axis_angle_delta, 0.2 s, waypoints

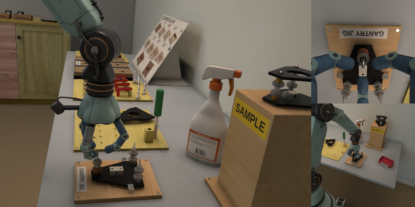R 368 -186 72, 0 0 -100, 64 77 0, 31, tips 0 -23 132, 20 12 132, -21 11 132. Base. Camera 204 -803 440, 41 84 -34, 91 -40 10

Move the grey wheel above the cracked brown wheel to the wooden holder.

position: 0.0 0.0 -1.9; rotation: -0.49 -0.47 0.73 0.2; gripper: 3.1; thumb: 0.0 0.0 0.0; index: 0.0 0.0 0.0; middle: 0.0 0.0 0.0
base: 0.0 0.0 0.0
